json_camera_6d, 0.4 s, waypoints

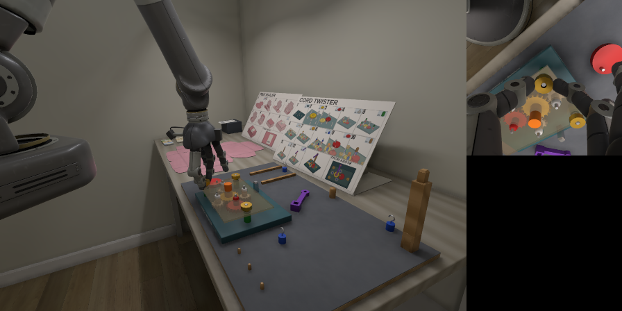R -84 69 713, 7 95 32, 30 -32 90, 23, tips 0 -25 175, 30 99 175, 0 21 177, -30 100 174. Base. Camera 374, -8 -95 -32
{"arm": {"position": [-0.084, 0.069, 0.713], "rotation": [-0.951, -0.030, 0.306, 0.300, -0.323, 0.898], "gripper": 0.023, "thumb": [0.000, -0.025, 0.175], "index": [0.030, 0.099, 0.175], "middle": [0.000, 0.021, 0.177], "ring": [-0.030, 0.100, 0.174]}, "base": [0.000, 0.000, 0.000]}

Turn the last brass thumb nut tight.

{"arm": {"position": [-0.084, 0.069, 0.714], "rotation": [-0.926, -0.055, 0.374, 0.371, -0.320, 0.872], "gripper": 0.026, "thumb": [0.000, -0.027, 0.176], "index": [0.030, 0.101, 0.174], "middle": [0.000, 0.023, 0.177], "ring": [-0.030, 0.102, 0.174]}, "base": [0.000, 0.000, 0.000]}
